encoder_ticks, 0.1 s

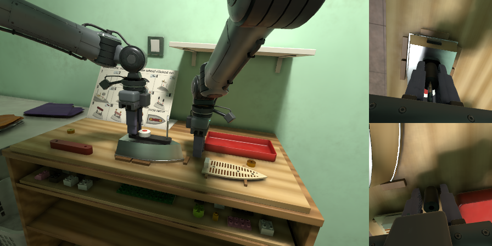R joints 1 2 -20 67 -6 -67 -65, 375 -137 36, 0 0 -100, 100 1 0, 33. L joints 0 10 -36 84 -36 -76 -18, 316 63 102, 0 0 -100, 100 2 0, 21. Torso joints 730. Base. Camera -204 -221 321, 92 22 -31, 25 -97 7
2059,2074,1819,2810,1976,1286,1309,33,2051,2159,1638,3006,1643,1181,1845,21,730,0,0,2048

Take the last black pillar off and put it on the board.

2078,2108,1784,2805,1878,1296,1433,33,2051,2159,1638,3006,1643,1181,1845,0,730,0,0,2048
